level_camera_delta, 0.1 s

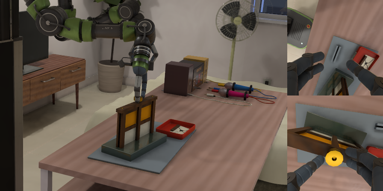R 14 492 1669, 0 100 3, 14 -3 99, 38, tips 0 -28 146, 12 27 147, -12 27 146. L 24 441 1982, 0 100 0, 99 0 -12, 40, tips 0 29 146, 12 -28 147, -12 -28 146. Base. Camera 700, 2 28 96, 100 -6 0

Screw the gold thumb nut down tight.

R499501499499443500498t500502500i500498500m500498500 L500500500500500500499t500500500i500500500m500500500 B500500500
